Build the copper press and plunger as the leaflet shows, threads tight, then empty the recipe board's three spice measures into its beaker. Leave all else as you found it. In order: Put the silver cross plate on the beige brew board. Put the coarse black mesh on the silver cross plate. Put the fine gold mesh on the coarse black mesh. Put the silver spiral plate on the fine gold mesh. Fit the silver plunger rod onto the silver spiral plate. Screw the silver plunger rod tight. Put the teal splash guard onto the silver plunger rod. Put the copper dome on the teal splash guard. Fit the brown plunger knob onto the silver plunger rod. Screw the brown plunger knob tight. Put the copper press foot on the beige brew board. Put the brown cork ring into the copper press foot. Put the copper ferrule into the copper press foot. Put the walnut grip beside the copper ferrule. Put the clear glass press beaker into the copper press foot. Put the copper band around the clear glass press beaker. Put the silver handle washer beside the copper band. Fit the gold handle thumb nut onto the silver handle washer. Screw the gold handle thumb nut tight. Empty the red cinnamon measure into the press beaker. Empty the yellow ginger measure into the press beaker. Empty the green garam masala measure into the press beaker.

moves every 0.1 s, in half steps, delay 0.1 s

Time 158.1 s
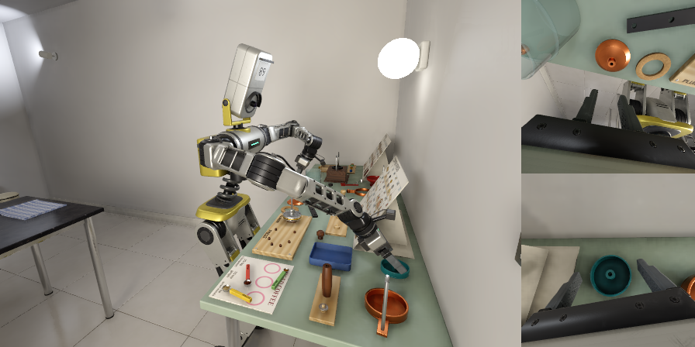C515 R601623423566574491487500401099e505544413 L545595574458589517462500408037e548536633

R498526501
R500514500
R500506500500498500500
hold
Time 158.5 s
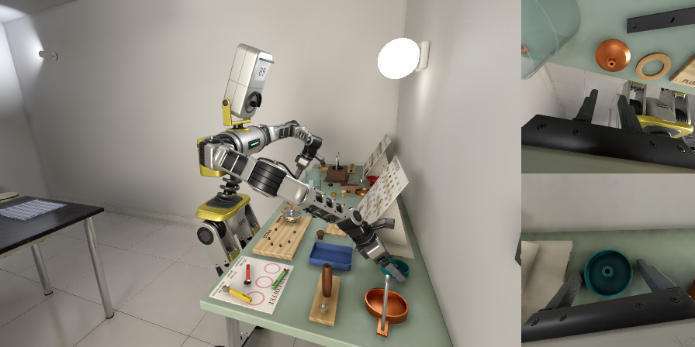C515 R601626423566574491487500401099e505547414 L545595574458589517462500408037e548536633

hold
hold
R500500500500500500460
R500500500500500500460
R500500500500500500460
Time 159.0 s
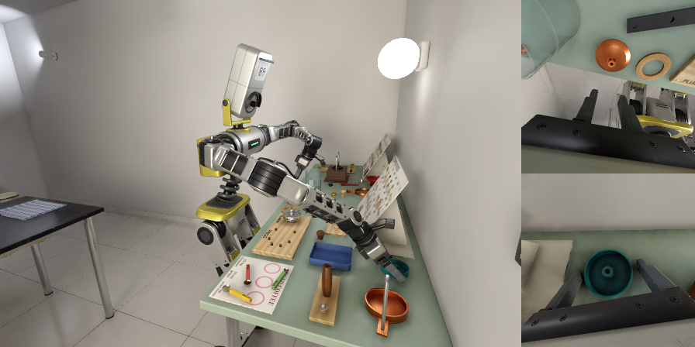C515 R601626423566574492487500401079e505547414 L545595574458589517462500408037e548536633

R500500500500500500490
R500500500500500500490
R500500500500500500490
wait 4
R500476500e499478496
R500450500e492462490
R500426500500498500500e489448487
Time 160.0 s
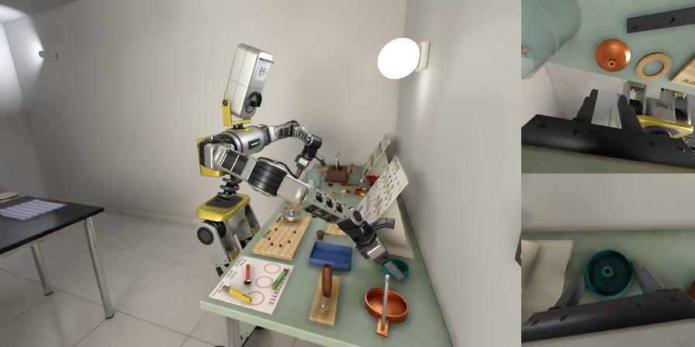C515 R602623423567574492487500401079e505543413 L545596574458589517462500408037e548536633

R500414500500494500500e485440489
R501398502500480500500
R498394507501466502500
R501396508500460500500e467474481
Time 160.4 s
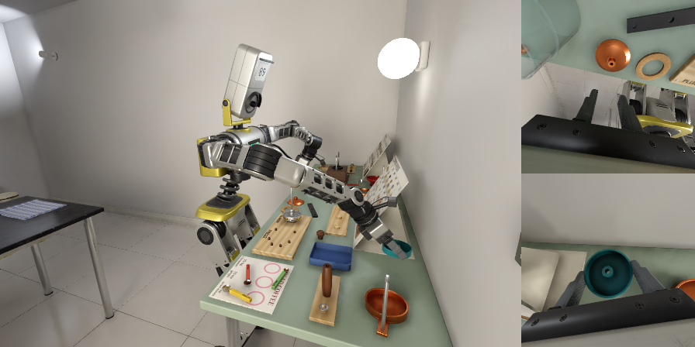C515 R601603423567574498497500400079e500530410 L545595574458589517462500408037e548536633

R499402509500458500500e466502479
R494404511500452500500
R487396522500442500500
R473398541500434500500
